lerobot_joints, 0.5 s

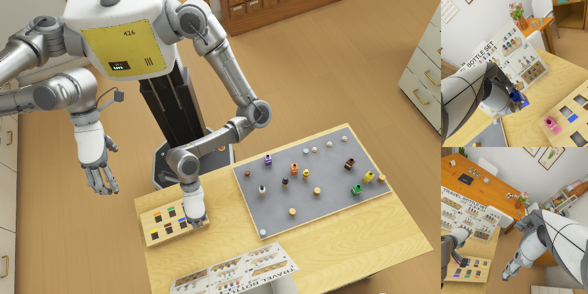R joints 99 42 -65 104 -109 94 -99, 562 11 548, 0 0 -100, 100 0 0, 104, tips 9 -10 133, 25 112 135, 7 113 135, -11 113 131. L joints 26 30 -44 113 8 -89 62, 605 162 201, 0 0 -100, -99 -12 0, 11, tips 15 -32 134, 16 -68 135, 7 -49 68, -11 -46 60. Torso joints 874. Base. Camera 951 365 1253, -51 -9 -86, 5 99 -13
{"right_j1.pos": 99.4, "right_j2.pos": 41.7, "right_j3.pos": -64.8, "right_j4.pos": 103.9, "right_j5.pos": -108.9, "right_j6.pos": 94.1, "right_j7.pos": -98.7, "right_grip.pos": 100, "right_thumb_x.pos": 8.8, "right_thumb_y.pos": -10.0, "right_thumb_z.pos": 133.1, "right_index_x.pos": 24.9, "right_index_y.pos": 112.2, "right_index_z.pos": 134.9, "right_middle_x.pos": 6.5, "right_middle_y.pos": 112.7, "right_middle_z.pos": 135.3, "right_ring_x.pos": -11.4, "right_ring_y.pos": 113.1, "right_ring_z.pos": 131.4, "left_j1.pos": 26.1, "left_j2.pos": 30.3, "left_j3.pos": -44.4, "left_j4.pos": 112.7, "left_j5.pos": 8.1, "left_j6.pos": -88.5, "left_j7.pos": 62.3, "left_grip.pos": 10, "left_thumb_x.pos": 15.4, "left_thumb_y.pos": -31.6, "left_thumb_z.pos": 134.3, "left_index_x.pos": 16.3, "left_index_y.pos": -68.4, "left_index_z.pos": 135.4, "left_middle_x.pos": 7.4, "left_middle_y.pos": -48.6, "left_middle_z.pos": 67.6, "left_ring_x.pos": -10.9, "left_ring_y.pos": -46.3, "left_ring_z.pos": 59.8, "t1.pos": 874.4, "forward.pos": 0.0, "left.pos": 0.0, "turn_left.pos": 0.0}

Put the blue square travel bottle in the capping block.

{"right_j1.pos": 99.4, "right_j2.pos": 41.7, "right_j3.pos": -64.8, "right_j4.pos": 103.9, "right_j5.pos": -108.9, "right_j6.pos": 94.1, "right_j7.pos": -98.7, "right_grip.pos": 100, "right_thumb_x.pos": 8.8, "right_thumb_y.pos": -9.9, "right_thumb_z.pos": 133.1, "right_index_x.pos": 24.9, "right_index_y.pos": 112.2, "right_index_z.pos": 134.9, "right_middle_x.pos": 6.5, "right_middle_y.pos": 112.7, "right_middle_z.pos": 135.4, "right_ring_x.pos": -11.4, "right_ring_y.pos": 113.1, "right_ring_z.pos": 131.4, "left_j1.pos": 25.0, "left_j2.pos": 18.2, "left_j3.pos": -54.1, "left_j4.pos": 103.4, "left_j5.pos": -5.5, "left_j6.pos": -93.2, "left_j7.pos": 75.9, "left_grip.pos": 0, "left_thumb_x.pos": 15.4, "left_thumb_y.pos": -46.6, "left_thumb_z.pos": 130.3, "left_index_x.pos": 19.3, "left_index_y.pos": -52.4, "left_index_z.pos": 130.4, "left_middle_x.pos": 7.4, "left_middle_y.pos": -48.3, "left_middle_z.pos": 68.3, "left_ring_x.pos": -10.9, "left_ring_y.pos": -46.3, "left_ring_z.pos": 59.7, "t1.pos": 874.1, "forward.pos": 0.2, "left.pos": -0.1, "turn_left.pos": 0.0}
